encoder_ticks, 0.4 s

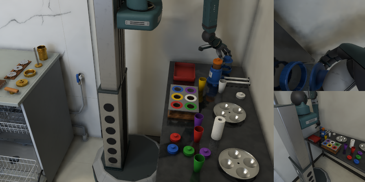R joints -29 78 97 -42 -47, 560 256 949, 49 -23 -84, 43 90 0, 63, tips 15 6 124, 21 85 125, 4 85 125. Torso joints 964. Camera 242 -1271 1766, -13 80 -58, 99 16 0
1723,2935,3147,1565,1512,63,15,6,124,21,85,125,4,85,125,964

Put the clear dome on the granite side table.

1723,2971,3115,1558,1512,50,15,7,124,21,85,125,4,85,125,964
